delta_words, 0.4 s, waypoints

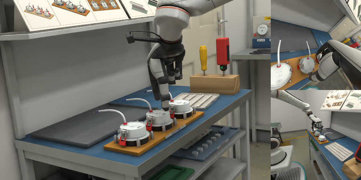R 52 272 1074, 0 100 1, -14 -1 99, 63, tips 22 9 177, 21 124 178, 9 62 106, -14 57 94, -30 55 85. Base. Camera 372, -2 22 98, 100 9 0

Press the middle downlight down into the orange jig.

R left 1 down 3 near 3 cw 1 open 1t500500500i500500500m500500500r500500500l500500500 B500500500
